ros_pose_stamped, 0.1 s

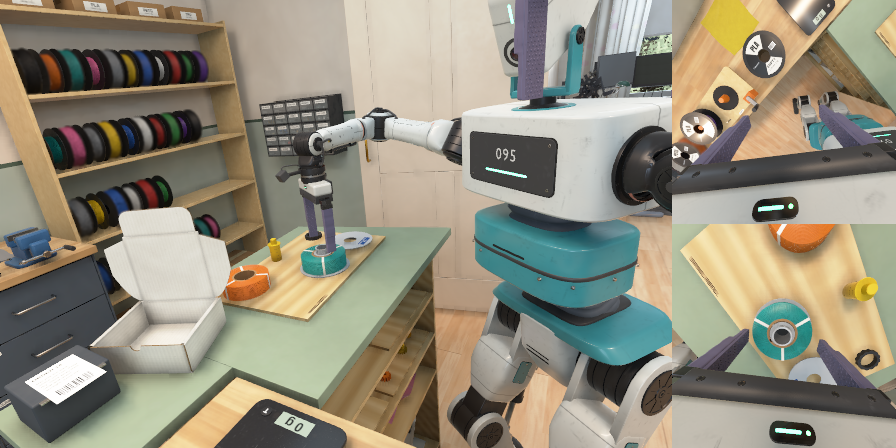R 400 -398 948, 1 0 -100, 5 -100 0, 128. L 327 295 1307, 0 0 -100, 0 -100 0, 128. Base. Camera 649 545 1330, -28 -90 -33, -93 34 -12
right_pose: {position: {x: 0.4003, y: -0.3984, z: 0.9480}, orientation: {x: -1.000, y: -0.027, z: -0.004, w: 0.001}}
right_gripper: {position: 0.1280}
left_pose: {position: {x: 0.3268, y: 0.2951, z: 1.3071}, orientation: {x: 1.000, y: 0.000, z: 0.000, w: 0.000}}
left_gripper: {position: 0.1280}
base: {forward: 0.0000, left: 0.0000, turn_left: 0.000}

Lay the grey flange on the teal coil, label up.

right_pose: {position: {x: 0.3850, y: -0.4210, z: 0.9666}, orientation: {x: -0.997, y: -0.073, z: 0.001, w: 0.000}}
right_gripper: {position: 0.1170}
left_pose: {position: {x: 0.3267, y: 0.2949, z: 1.3072}, orientation: {x: 1.000, y: 0.000, z: 0.000, w: 0.000}}
base: {forward: -0.0002, left: 0.0000, turn_left: 0.000}
